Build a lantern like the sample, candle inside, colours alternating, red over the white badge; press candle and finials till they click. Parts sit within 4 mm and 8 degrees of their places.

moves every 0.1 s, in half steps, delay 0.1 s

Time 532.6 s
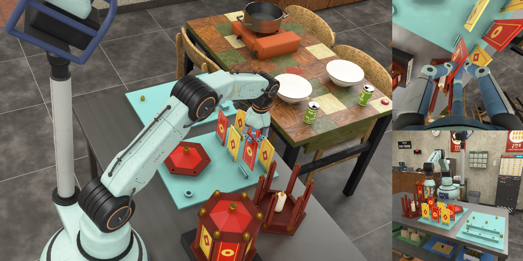C543 R576779549501600500590499544000t500490646i506504646m494504646e514691493

R550410478498464502500
R558414470498452500500
R557416463500442500500
R554418459500438500500
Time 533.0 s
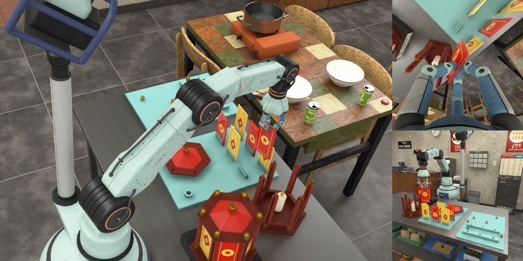C543 R587759544501600500572500569000t500490646i506504646m494504646e517692491

R552422452498436498500
R549432447498436498500
R543458444498442498500
R537488443498450500500
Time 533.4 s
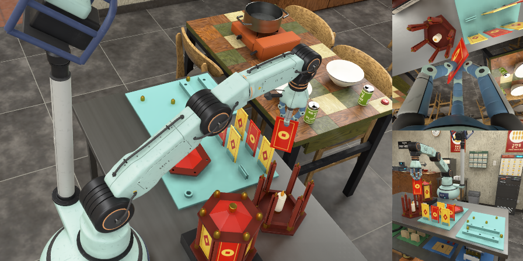C543 R598743533502600500532499595000t500490646i506504646m494504646e524698488

R527510453498464502500
R517526469498480502500
R507520485
R501506496500498500500
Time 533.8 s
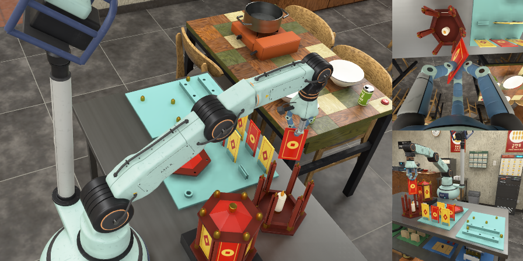C543 R604746524501600500510500600000t500490646i506504646m494504646e528699483

hold
hold
R503512507502500502500
R504524509503500507500
